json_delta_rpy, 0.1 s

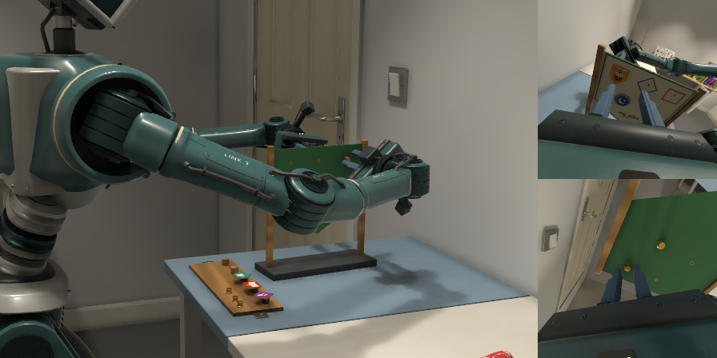R 610 -26 233, 3 100 0, -77 2 -64, 21. L 589 62 227, 1 -99 -13, -99 -3 16, 42. Base. Camera -292 -1390 522, 45 87 -20, 89 -46 1

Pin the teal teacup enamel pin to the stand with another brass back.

{"right": {"position": {"x": 0.0, "y": -6.2, "z": 0.0}}, "left": {"position": {"x": -15.4, "y": 17.8, "z": -3.0}, "rotation": {"roll": 4.3, "pitch": 3.8, "yaw": 1.6}, "grip": 0.42}}
